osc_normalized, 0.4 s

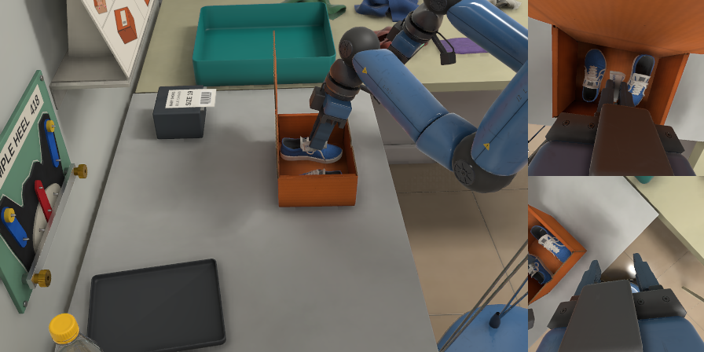R 529 -97 146, 42 4 -91, 9 -100 0, 60. L 546 139 89, 24 22 -95, 65 -76 -1, 13. Base. Camera -22 924 826, 51 -56 -65, -75 -66 -3

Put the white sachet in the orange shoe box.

[0.000, 0.000, 0.000, 0.000, 0.000, 0.000, -0.29, 0.007, -0.009, -0.322, 0.000, 0.000, 0.000, 0.73, 0.000, 0.000, 0.000]
